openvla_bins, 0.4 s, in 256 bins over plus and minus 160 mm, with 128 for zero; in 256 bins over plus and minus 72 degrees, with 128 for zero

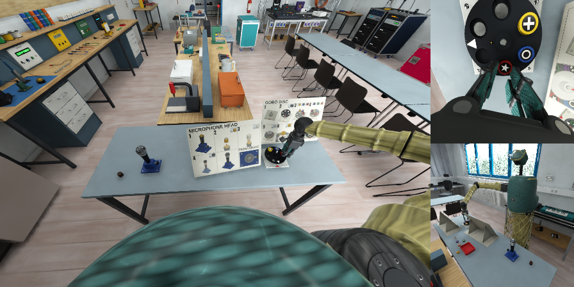R 448 57 903, 0 64 77, 28 -74 62, 26. Base. Head -10 50. Camera 1650, 0 -64 -77

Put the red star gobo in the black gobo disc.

129 130 130 128 128 128 0 128 128 128 128 128
